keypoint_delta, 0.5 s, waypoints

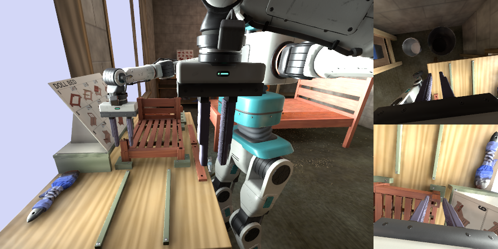R -252 323 628, 0 100 1, -100 0 -8, 44. L 50 172 279, 0 100 0, -100 0 -9, 24. Base. Camera 425, 0 36 93, 100 -1 0

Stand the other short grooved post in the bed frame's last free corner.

R504424512499501496499501503 L500500500 B500500500
